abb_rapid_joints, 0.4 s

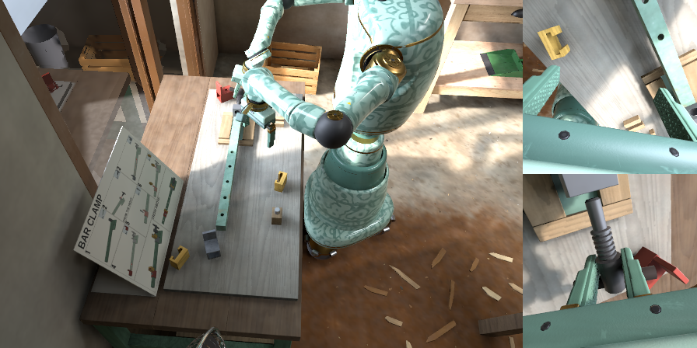R joints 87 9 -100 88 -146 91 -32, 510 15 95, 34 1 -94, 94 0 34, 26. L joints 112 64 -109 118 -117 99 -114, 416 304 198, 0 0 -100, 71 -71 0, 110. Torso joints 355. Base. Camera 337 1235 1171, 4 -62 -79, -100 -8 0
T_ROB_R: MoveAbsJ [87.1,8.8,-99.6,88.2,-145.5,90.6,-31.7], vmax, fine, tool0;
T_ROB_R: g_MoveTo 26.4;
T_ROB_L: MoveAbsJ [112.4,64.3,-109.3,117.5,-116.5,99.3,-113.8], vmax, fine, tool0;
T_ROB_L: g_MoveTo 110.0;
Set_torso [355.1];
Set_base [0.0,0.0,0.0];

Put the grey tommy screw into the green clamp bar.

T_ROB_R: MoveAbsJ [87.6,7.4,-99.8,87.3,-145.5,91.6,-31.3], vmax, fine, tool0;
T_ROB_R: g_MoveTo 16.5;
T_ROB_L: MoveAbsJ [112.4,64.5,-109.3,117.6,-116.5,99.3,-113.9], vmax, fine, tool0;
Set_base [0.0,0.1,0.0];
